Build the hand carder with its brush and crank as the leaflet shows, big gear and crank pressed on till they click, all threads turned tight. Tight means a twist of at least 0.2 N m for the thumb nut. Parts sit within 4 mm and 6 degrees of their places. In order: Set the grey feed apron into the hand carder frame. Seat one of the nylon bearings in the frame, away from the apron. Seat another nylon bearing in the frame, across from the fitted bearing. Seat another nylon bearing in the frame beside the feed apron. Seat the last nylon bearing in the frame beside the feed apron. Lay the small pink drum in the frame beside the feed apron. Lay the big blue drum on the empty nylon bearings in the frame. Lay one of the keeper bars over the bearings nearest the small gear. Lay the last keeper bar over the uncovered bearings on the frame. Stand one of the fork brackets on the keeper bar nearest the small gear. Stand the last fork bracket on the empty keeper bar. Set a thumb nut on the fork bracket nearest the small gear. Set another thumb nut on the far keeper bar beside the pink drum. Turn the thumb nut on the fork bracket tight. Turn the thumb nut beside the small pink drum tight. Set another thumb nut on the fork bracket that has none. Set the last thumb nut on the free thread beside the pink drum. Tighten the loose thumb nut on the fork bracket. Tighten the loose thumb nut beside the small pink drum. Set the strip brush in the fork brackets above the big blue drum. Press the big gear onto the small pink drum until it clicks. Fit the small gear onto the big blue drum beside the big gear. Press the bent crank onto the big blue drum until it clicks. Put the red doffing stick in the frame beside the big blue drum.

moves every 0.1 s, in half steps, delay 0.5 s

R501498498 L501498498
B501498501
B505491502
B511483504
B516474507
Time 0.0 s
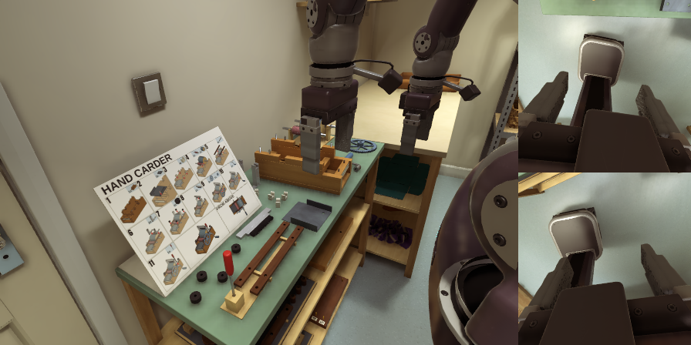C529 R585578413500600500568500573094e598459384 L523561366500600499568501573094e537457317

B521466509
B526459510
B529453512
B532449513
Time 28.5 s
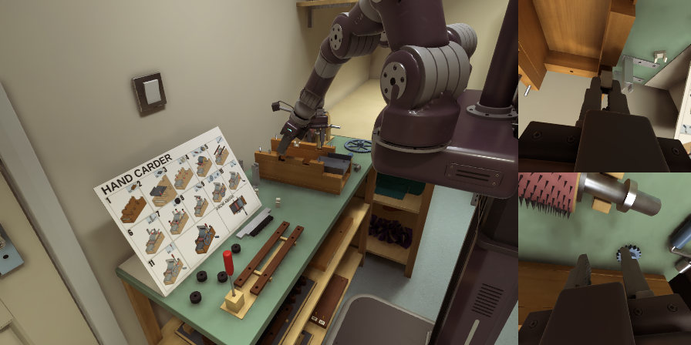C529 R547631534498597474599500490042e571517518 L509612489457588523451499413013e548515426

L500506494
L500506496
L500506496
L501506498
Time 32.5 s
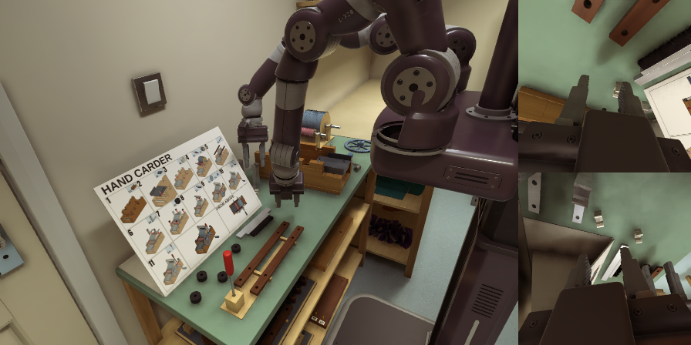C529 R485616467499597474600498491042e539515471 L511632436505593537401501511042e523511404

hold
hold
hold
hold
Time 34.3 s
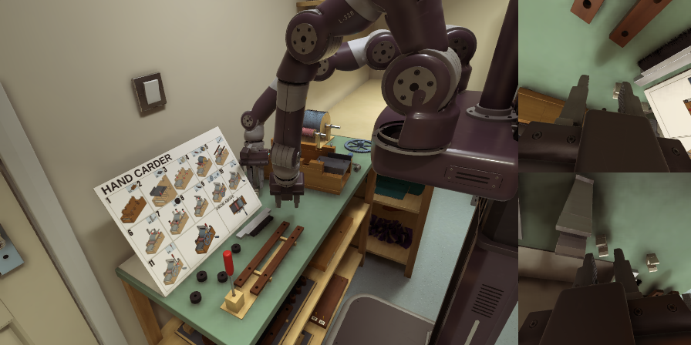C529 R485636467498597474600499490026e538535471 L511633436504593537401500510042e523512404

R499498497
hold
hold
hold
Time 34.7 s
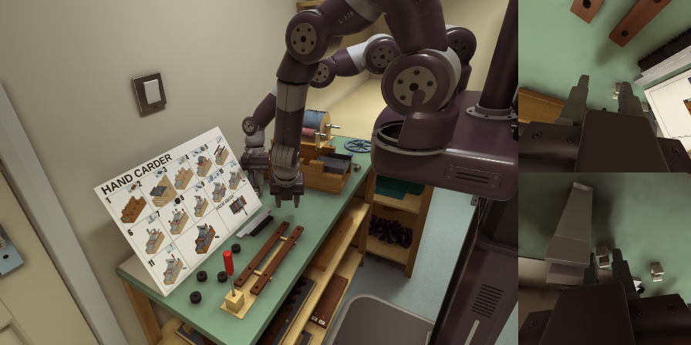C529 R485640467497597474599500489022e539540472 L511633436504593537401500510042e523512404

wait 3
R503494499
R503470499
R502438501
R502406501
R506388502 L501498503
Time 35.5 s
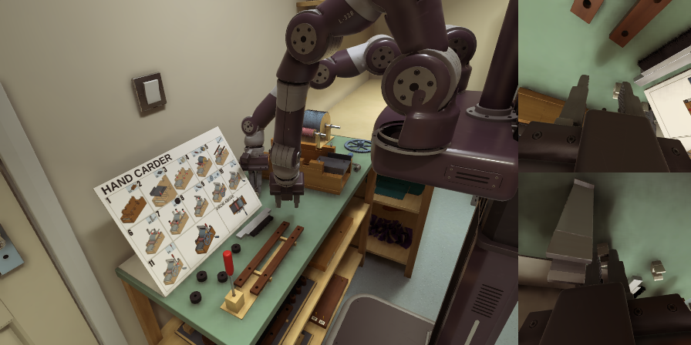C529 R484640467497596474599500489013e539541471 L511633436504593537401500510042e523512404

R520382510501496498500 L494492521
R541392522501488498500 L485488544
R572422541499466497500 L477482564
R598456556499444497500 L474482571
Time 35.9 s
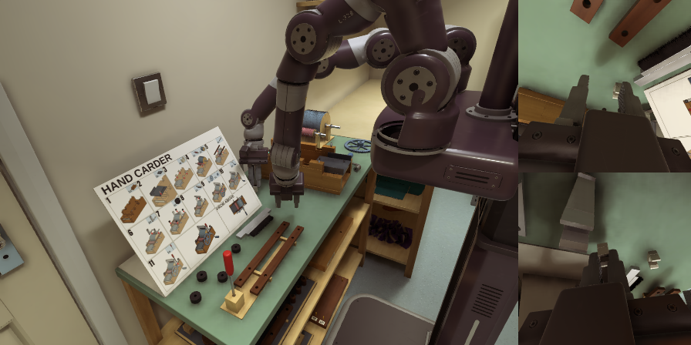C529 R484631467497597474599500489013e538533471 L511633436504593537401500510042e523512404

R610480565499436497500 L480498557
R615494569499438497500 L489516532502502501500
R615498567501440498500 L497514512
R616498565501442498500
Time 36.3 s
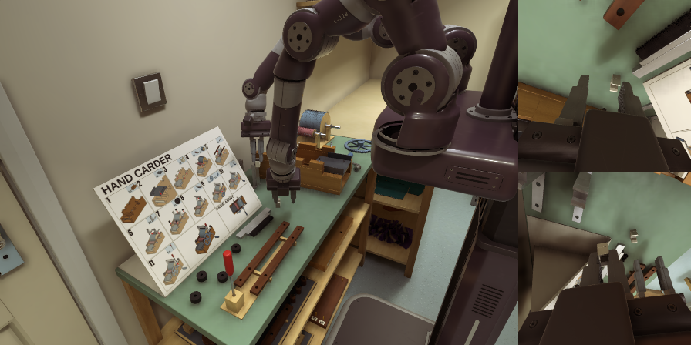C529 R489608470498597475600501496013e541510472 L508631442504593537401501510042e522511407

R615498567501442496500
R613498568501440496500
R609500567501442498500
R601502561501448498500
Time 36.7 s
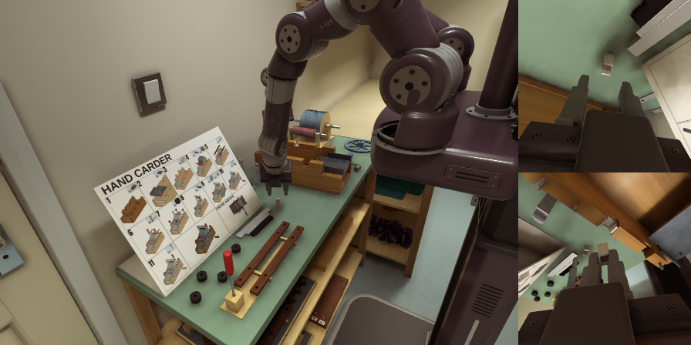C529 R512605485509596475592502539013e549498481 L504632453505593537401501511042e519513415

R568516540501466498500
R534530518501482498500
R511524504
hold
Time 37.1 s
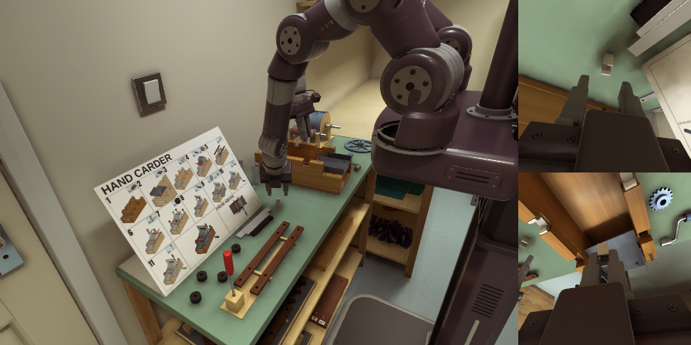C529 R535605500518597482567502574013e557492489 L504632453504592538401500511042e519513415

hold
R503498499
hold
hold
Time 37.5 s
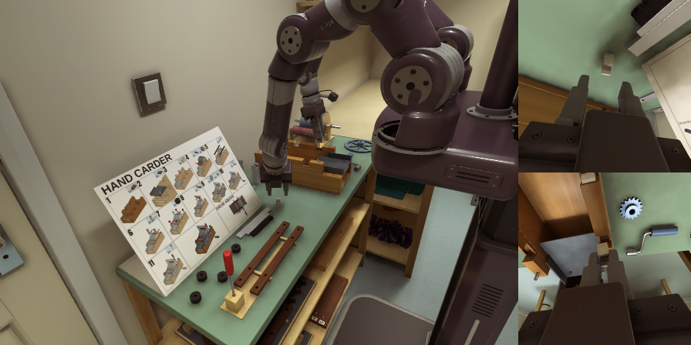C529 R547609507522596486549502587013e562492495 L504632453504592538401500511042e519513415

R503500499503500499500
R503502497
R501504496503500499500
R501506496
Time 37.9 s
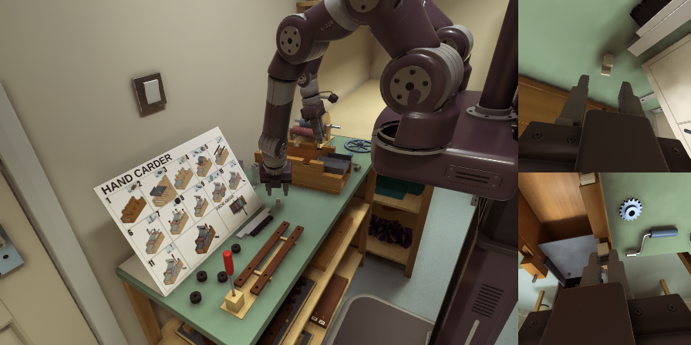C529 R547609507522596486549501587013e561493496 L504632453504592538401500511042e519513415

R501508498
R500508500
R500508500
R500506500
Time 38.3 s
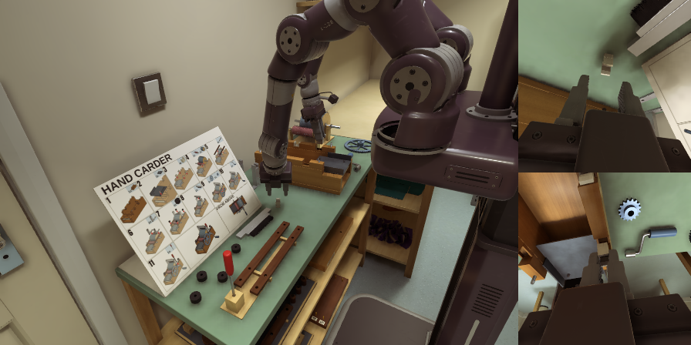C529 R547610507523596487549500587013e561493495 L504632453504592538401500511042e519513415

R503504499
R503504497
R501506496
R501506496
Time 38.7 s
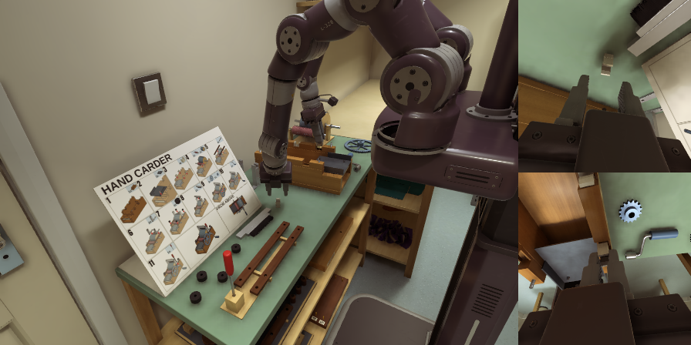C529 R547612507523596488549499587013e560495495 L504632453504592538401500511042e519513415

R503506499
R504506501
R502504501
R501504496
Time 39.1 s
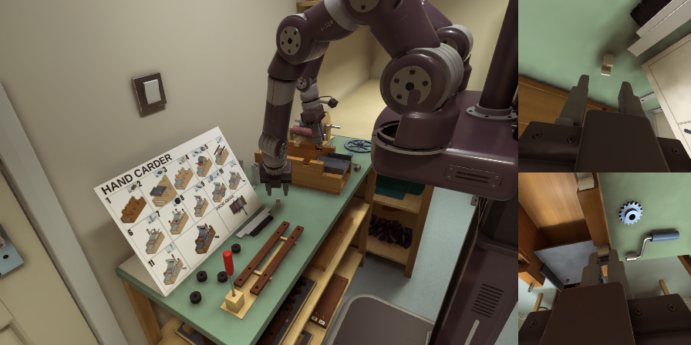C529 R547613507523597488549499587013e560496496 L504632453504592538401500511042e519513415

R501504496
R503504499
hold
R503502499
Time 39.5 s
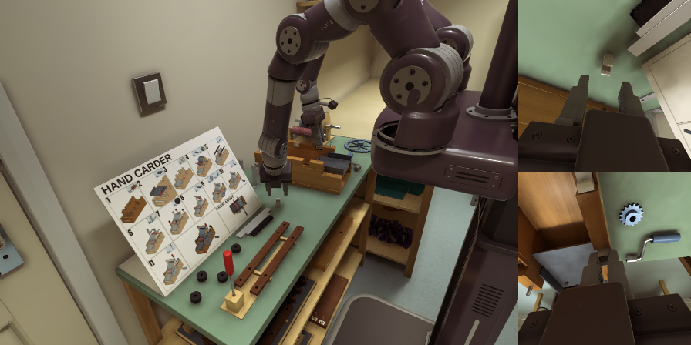C529 R547615507523597488549499587013e559497496 L504632453504592538401500511042e519513415

R501502498
hold
hold
hold
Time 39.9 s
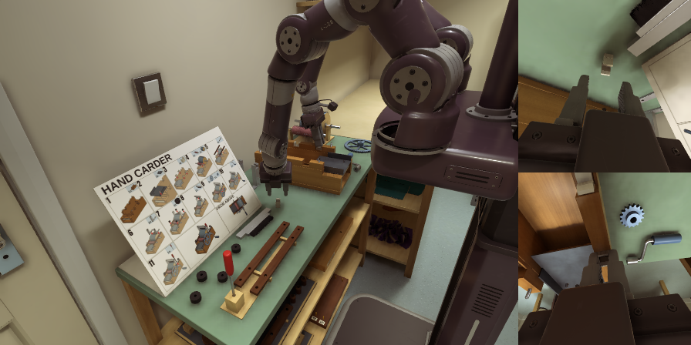C529 R547616507523597488549499587013e559498496 L504632453504592538401500511042e519513415

hold
hold
R501498496
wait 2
R501498498500500500510 L501516498499500502484
R501498498500500500509 L500534500
R501498498 L502540501
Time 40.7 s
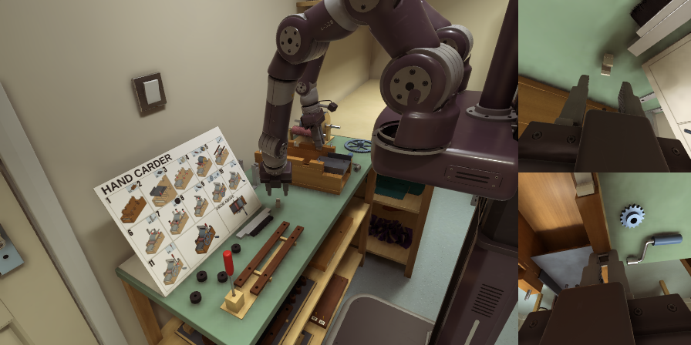C529 R547617507523596488549499587013e559499497 L504632453504592538401500511042e519513415

R502496501 L502534501500500500500
R503480508 L501518498
R503464520501500503500 L501504498500498500474
R507472554503502508500
